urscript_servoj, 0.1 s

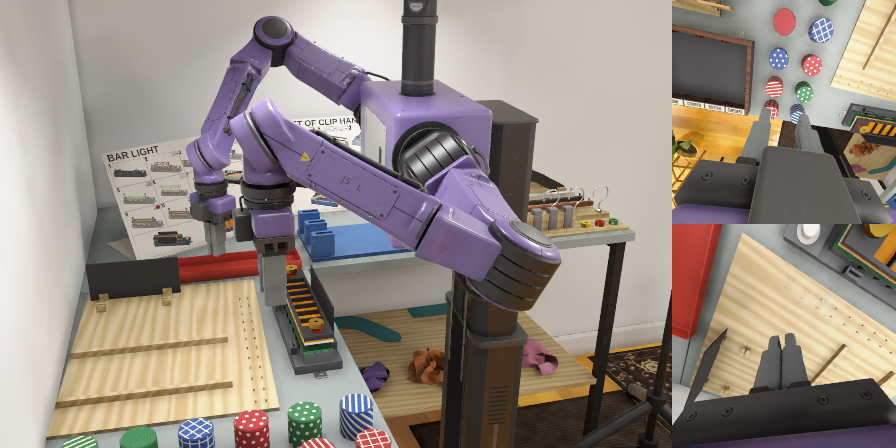R joints 127 27 39 112 -49 -60 34, 447 -134 966, -1 1 -100, -69 72 1, 6. L joints 145 101 59 124 -20 -152 97, 350 420 1132, 0 0 -100, 10 -99 0, 32. Torso joints 816. Base. Camera 378 1251 1540, -13 -93 -36, -99 14 -1
servoj([2.2115, 0.4700, 0.6819, 1.9612, -0.8562, -1.0509, 0.5900]) # right
rq_move(239) # right
servoj([2.5390, 1.7558, 1.0233, 2.1669, -0.3562, -2.6484, 1.6922]) # left
rq_move(168) # left
set_torso([0.816])
set_base([0.000, 0.000, 0.0000])

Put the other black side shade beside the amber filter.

servoj([2.1487, 0.4569, 0.6432, 1.7371, -0.7609, -1.0775, 0.6571]) # right
rq_move(234) # right
servoj([2.5387, 1.7541, 1.0229, 2.1655, -0.3562, -2.6479, 1.6919]) # left
set_base([0.000, 0.000, 0.0001])
